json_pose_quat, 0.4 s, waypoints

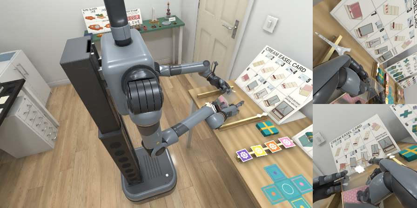R 582 -21 53, 37 85 -39, 93 -37 8, 56, tips 19 28 123, 32 134 105, 6 67 124, -17 99 121. L 621 38 94, -8 -100 2, -77 7 63, 0, tips 17 -40 123, 24 -54 124, 6 -54 124, -13 -42 60. Base. Camera 38 -568 778, 13 68 -72, 96 -26 -8
{"right": {"position": [0.582, -0.021, 0.053], "rotation": [0.284, -0.677, -0.486, -0.473], "gripper": 0.056, "thumb": [0.019, 0.028, 0.123], "index": [0.032, 0.134, 0.105], "middle": [0.006, 0.067, 0.124], "ring": [-0.017, 0.099, 0.121]}, "left": {"position": [0.621, 0.038, 0.094], "rotation": [0.656, 0.621, -0.324, 0.280], "gripper": 0.000, "thumb": [0.017, -0.040, 0.123], "index": [0.024, -0.054, 0.124], "middle": [0.006, -0.054, 0.124], "ring": [-0.013, -0.042, 0.060]}, "base": [0.000, 0.000, 0.000]}

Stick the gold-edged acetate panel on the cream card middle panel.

{"right": {"position": [0.582, -0.021, 0.052], "rotation": [0.285, -0.678, -0.486, -0.473], "gripper": 0.055, "middle": [0.006, 0.066, 0.125]}, "left": {"gripper": 0.014, "thumb": [0.017, -0.030, 0.123], "index": [0.025, -0.065, 0.124], "middle": [0.006, -0.065, 0.124], "ring": [-0.013, -0.041, 0.062]}}
